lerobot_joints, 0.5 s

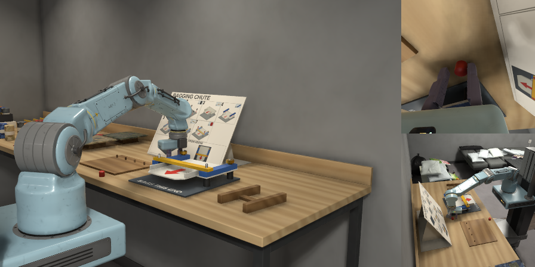R joints -31 72 -22 41 -1 83 96, 708 290 20, 0 0 -100, 97 -25 0, 32. Torso joints 487. Base. Camera -348 -861 379, 71 69 -16, 70 -71 1
{"j1.pos": -31.0, "j2.pos": 71.8, "j3.pos": -22.2, "j4.pos": 41.5, "j5.pos": -1.0, "j6.pos": 82.6, "j7.pos": 96.2, "grip.pos": 44, "t1.pos": 487.4, "forward.pos": 0.0, "left.pos": 0.0, "turn_left.pos": 0.0}

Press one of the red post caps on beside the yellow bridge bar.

{"j1.pos": -31.2, "j2.pos": 71.9, "j3.pos": -22.4, "j4.pos": 41.7, "j5.pos": -0.9, "j6.pos": 81.9, "j7.pos": 96.6, "grip.pos": 0, "t1.pos": 487.4, "forward.pos": 0.0, "left.pos": 0.1, "turn_left.pos": 0.0}
